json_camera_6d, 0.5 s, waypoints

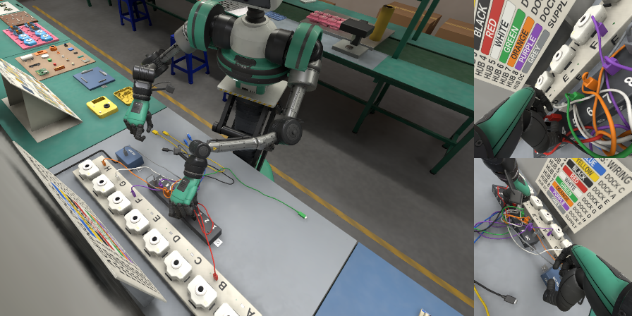R -340 -82 952, -5 66 75, -24 72 -65, 11, tips 18 28 106, 18 65 108, 7 44 74, -10 40 66, -21 39 60. L -164 182 837, 15 82 55, 64 -51 58, 10, tips 17 -29 107, 17 -65 108, 6 -43 72, -10 -40 64, -21 -39 57. Base. Camera 796, 6 -67 -74
{"right": {"position": [-0.340, -0.082, 0.952], "rotation": [0.969, 0.212, -0.128, -0.244, 0.717, -0.653], "gripper": 0.011, "thumb": [0.018, 0.028, 0.106], "index": [0.018, 0.065, 0.108], "middle": [0.007, 0.044, 0.074], "ring": [-0.010, 0.040, 0.066], "little": [-0.021, 0.039, 0.060]}, "left": {"position": [-0.164, 0.182, 0.837], "rotation": [-0.758, -0.263, 0.597, 0.635, -0.507, 0.583], "gripper": 0.010, "thumb": [0.017, -0.029, 0.107], "index": [0.017, -0.065, 0.108], "middle": [0.006, -0.043, 0.072], "ring": [-0.010, -0.040, 0.064], "little": [-0.021, -0.039, 0.057]}, "base": [0.000, 0.000, 0.000]}

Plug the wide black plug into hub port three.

{"right": {"position": [-0.340, -0.082, 0.952], "rotation": [0.969, 0.212, -0.128, -0.244, 0.717, -0.653], "gripper": 0.011, "thumb": [0.018, 0.028, 0.106], "index": [0.018, 0.065, 0.108], "middle": [0.006, 0.044, 0.074], "ring": [-0.010, 0.040, 0.066], "little": [-0.021, 0.039, 0.060]}, "left": {"position": [-0.140, 0.151, 0.792], "rotation": [-0.760, -0.273, 0.589, 0.634, -0.507, 0.584], "gripper": 0.011, "thumb": [0.018, -0.028, 0.107], "index": [0.017, -0.065, 0.108], "middle": [0.006, -0.044, 0.075], "ring": [-0.010, -0.041, 0.066], "little": [-0.021, -0.040, 0.058]}, "base": [0.000, 0.000, 0.000]}
